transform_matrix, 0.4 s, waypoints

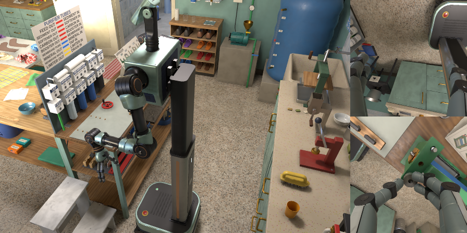R 415 -640 235, 1 0 -100, 70 -71 1, 15, tips 0 -17 145, 12 13 146, -12 17 146. L 222 313 76, -36 17 -92, -5 -99 -16, 126, tips 0 75 145, 12 -74 147, -12 -74 147. Base. Camera -485 1157 1293, 27 -74 -62, -94 -34 -1
right matrix: 0.714 0.700 0.010 0.415 0.700 -0.714 0.001 -0.640 0.008 0.007 -1.000 0.235; gripper: 0.015; thumb: 0.000 -0.017 0.145; index: 0.012 0.013 0.146; middle: -0.012 0.017 0.146
left matrix: 0.931 -0.053 -0.362 0.222 0.009 -0.986 0.165 0.313 -0.365 -0.157 -0.918 0.076; gripper: 0.126; thumb: 0.000 0.075 0.145; index: 0.012 -0.074 0.147; middle: -0.012 -0.074 0.147
base: 0.000 0.000 0.000

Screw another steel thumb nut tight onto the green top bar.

right matrix: 0.987 -0.163 0.003 0.416 -0.163 -0.987 -0.003 -0.640 0.003 0.003 -1.000 0.226; gripper: 0.024; thumb: 0.000 -0.017 0.146; index: 0.012 0.032 0.151; middle: -0.012 0.017 0.147
left matrix: 0.930 -0.053 -0.363 0.223 0.009 -0.986 0.167 0.312 -0.367 -0.159 -0.917 0.077
